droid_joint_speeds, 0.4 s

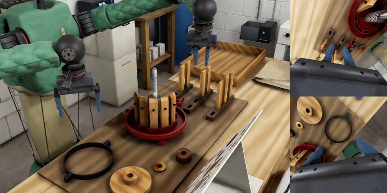R joints 107 55 -92 102 -79 99 -96, 767 -325 1095, 0 0 -100, -59 -81 0, 110. L joints 114 32 -104 79 109 -93 -22, 899 171 1132, 0 0 -100, -92 -40 0, 30. Torso joints 573. Camera 1529 -812 1629, -60 63 -49, 73 68 -3

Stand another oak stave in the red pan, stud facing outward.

[0.00, 0.00, 0.00, 0.00, 0.00, 0.00, 0.00, 0.00, -0.16, 0.14, -0.03, -0.16, -0.15, 0.08, -0.89, 0.73, 0.002]
